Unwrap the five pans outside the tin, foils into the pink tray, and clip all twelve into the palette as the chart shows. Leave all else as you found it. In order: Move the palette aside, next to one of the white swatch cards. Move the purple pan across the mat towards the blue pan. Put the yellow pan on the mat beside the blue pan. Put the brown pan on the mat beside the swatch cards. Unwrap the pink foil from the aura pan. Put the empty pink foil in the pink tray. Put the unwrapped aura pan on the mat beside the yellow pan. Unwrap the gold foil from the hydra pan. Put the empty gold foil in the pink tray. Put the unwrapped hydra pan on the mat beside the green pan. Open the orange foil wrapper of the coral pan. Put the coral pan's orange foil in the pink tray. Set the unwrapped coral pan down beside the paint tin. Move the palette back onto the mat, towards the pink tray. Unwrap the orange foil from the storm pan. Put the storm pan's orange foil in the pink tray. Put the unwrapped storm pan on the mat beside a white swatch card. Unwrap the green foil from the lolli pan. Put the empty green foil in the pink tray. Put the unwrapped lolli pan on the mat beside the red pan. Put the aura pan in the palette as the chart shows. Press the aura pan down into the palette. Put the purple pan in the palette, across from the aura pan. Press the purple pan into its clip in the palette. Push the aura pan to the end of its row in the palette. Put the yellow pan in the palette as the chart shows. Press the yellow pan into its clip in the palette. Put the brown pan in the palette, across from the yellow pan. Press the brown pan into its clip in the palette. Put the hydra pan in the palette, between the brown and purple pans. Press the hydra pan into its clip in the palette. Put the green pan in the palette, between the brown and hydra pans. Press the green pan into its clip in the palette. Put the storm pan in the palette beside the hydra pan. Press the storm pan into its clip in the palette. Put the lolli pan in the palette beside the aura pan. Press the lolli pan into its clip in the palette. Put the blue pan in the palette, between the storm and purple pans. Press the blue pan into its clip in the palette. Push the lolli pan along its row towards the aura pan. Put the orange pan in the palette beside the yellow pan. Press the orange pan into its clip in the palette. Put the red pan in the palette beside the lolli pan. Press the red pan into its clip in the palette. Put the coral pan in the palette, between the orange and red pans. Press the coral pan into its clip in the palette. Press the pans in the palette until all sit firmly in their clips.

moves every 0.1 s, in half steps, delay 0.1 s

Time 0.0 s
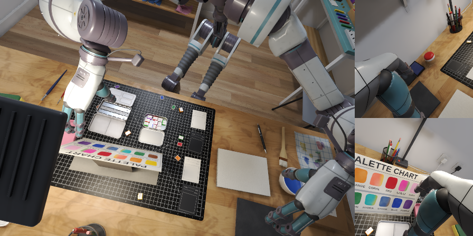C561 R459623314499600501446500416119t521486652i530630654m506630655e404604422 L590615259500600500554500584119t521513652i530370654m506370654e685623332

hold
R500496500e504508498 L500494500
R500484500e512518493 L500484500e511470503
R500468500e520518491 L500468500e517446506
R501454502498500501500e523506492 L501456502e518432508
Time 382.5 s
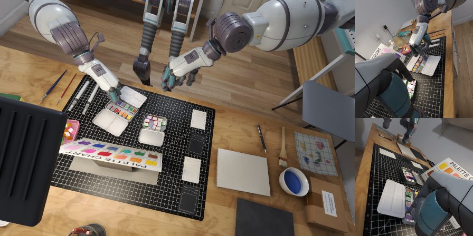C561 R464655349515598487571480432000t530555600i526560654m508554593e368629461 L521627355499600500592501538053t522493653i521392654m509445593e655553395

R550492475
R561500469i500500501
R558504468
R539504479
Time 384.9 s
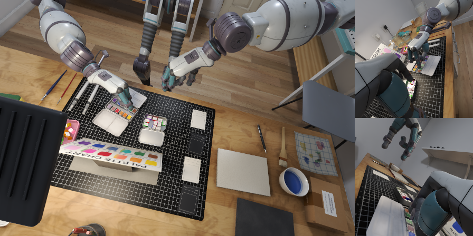C561 R478654342545582465565443450000t530554600i526559653m508554593e372634466 L521627355499600500592501538053t522493653i521392654m509445593e655553395

R501514502502498499500
R501514502
R498510501
R498508501
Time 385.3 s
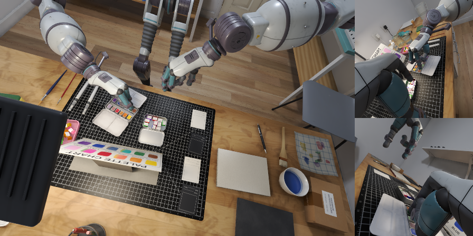C561 R478656342546582466565443450000t530554600i526559653m508554593e372634466 L521627355499600500592501538053t522493653i521392654m509445593e655553395

R496506502
R496506502i499502501
R496506502
R496504502
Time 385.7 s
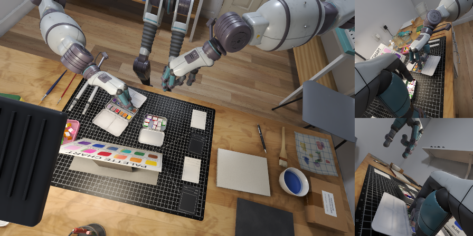C561 R478657343546582466565443450000t530554600i526561654m508554593e372634466 L521627355499600500592501538053t522493653i521392654m509445593e655553395

R495504503i500498499
hold
hold
R498504501
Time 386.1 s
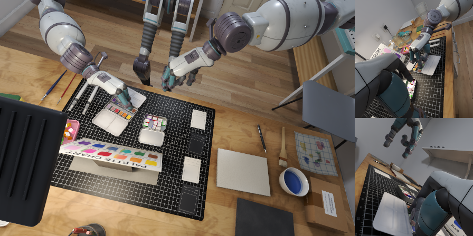C561 R477657343546582466565443450000t530554600i526561654m508554593e372633467 L521627355499600500592501538053t522493653i521392654m509445593e655553395

hold
Ri500497499
hold
Ri500498499
Ri500497499
hold
hold
Ri501496499
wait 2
Ri501495498
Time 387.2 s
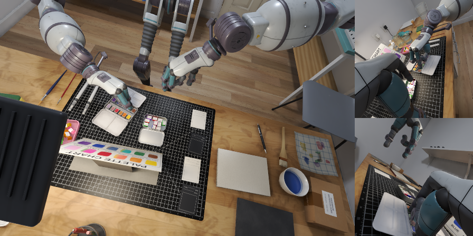C561 R477657343546582466565443450000t530555600i526562654m508554593e372633467 L521627355499600500592501538053t522493653i521392654m509445593e655553395

Ri500494498
hold
Ri501494498
Ri501494498
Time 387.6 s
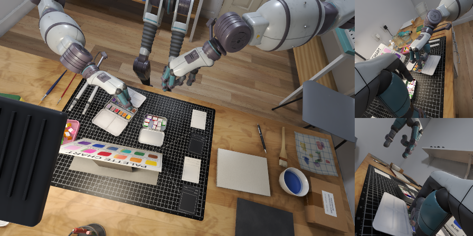C561 R477657343546582466565443450000t530555600i526561654m508554593e372633467 L521627355499600500592501538053t522493653i521392654m509445593e655553395

Ri501493497
hold
hold
Ri501493497
Ri501494498
